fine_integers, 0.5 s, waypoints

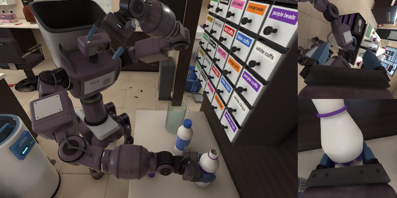R 939 36 90, 72 68 -15, 69 -72 -1, 67. L 496 -89 478, -8 -73 -68, -44 -58 68, 94. Camera 983 -356 663, -55 57 -61, 71 71 3
93880,3553,8954,-19232,-7630,-16517,6746,49581,-8940,47791,22493,-5683,1465,9400

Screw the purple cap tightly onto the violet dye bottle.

92487,2274,11902,-19025,-7880,-16432,5400,49581,-8937,47789,22494,-5683,1465,9400
